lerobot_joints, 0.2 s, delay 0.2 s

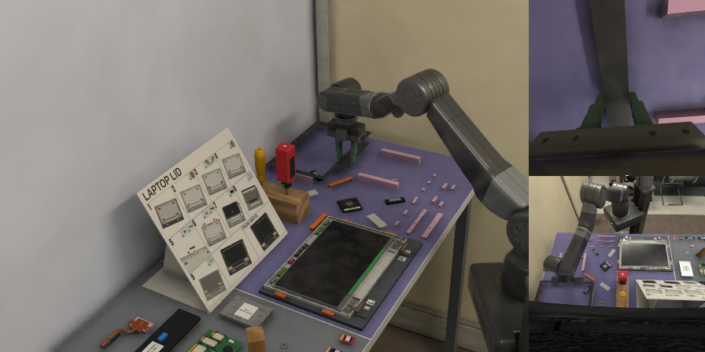R joints -41 65 38 0 77 71, 638 419 36, 0 0 -100, -50 -86 0, 38. Torso joints 428. Base. Camera -1283 527 1142, 85 7 -52, 4 -100 -7
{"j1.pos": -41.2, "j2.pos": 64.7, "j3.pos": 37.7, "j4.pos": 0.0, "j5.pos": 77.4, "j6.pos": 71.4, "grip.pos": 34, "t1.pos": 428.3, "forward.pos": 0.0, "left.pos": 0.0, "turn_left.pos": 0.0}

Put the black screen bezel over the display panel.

{"j1.pos": -41.5, "j2.pos": 59.9, "j3.pos": 42.5, "j4.pos": 0.0, "j5.pos": 77.4, "j6.pos": 71.6, "grip.pos": 27, "t1.pos": 428.3, "forward.pos": 0.1, "left.pos": 0.2, "turn_left.pos": 0.0}
